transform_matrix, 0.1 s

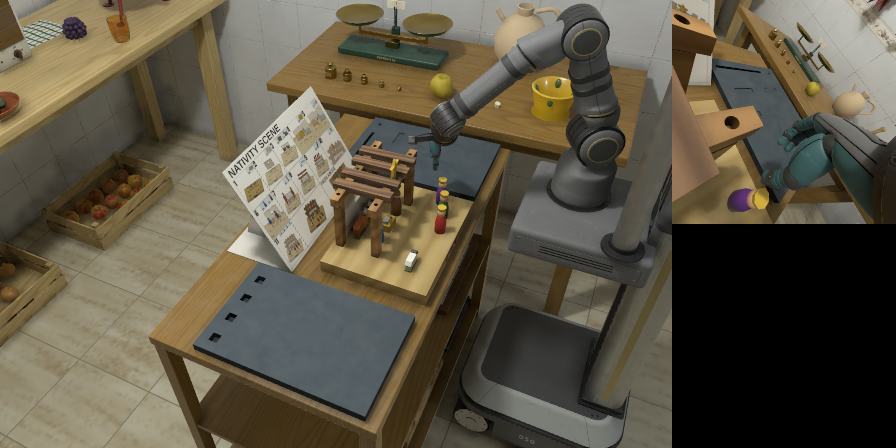R 412 42 151, 0 0 -100, 37 -93 0, 39, tips 13 13 105, 18 65 105, 3 65 105. Base. Camera 38 1237 1052, 37 -65 -67, -89 -46 -5
matrix: 0.927 0.374 0.000 0.412 0.374 -0.927 0.001 0.042 0.000 -0.001 -1.000 0.151; gripper: 0.039; thumb: 0.013 0.013 0.105; index: 0.018 0.065 0.105; middle: 0.003 0.065 0.105
base: 0.000 0.000 0.000

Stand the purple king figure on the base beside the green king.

matrix: 0.907 0.422 0.000 0.439 0.422 -0.907 0.000 -0.007 0.000 0.000 -1.000 0.184; middle: 0.004 0.065 0.105
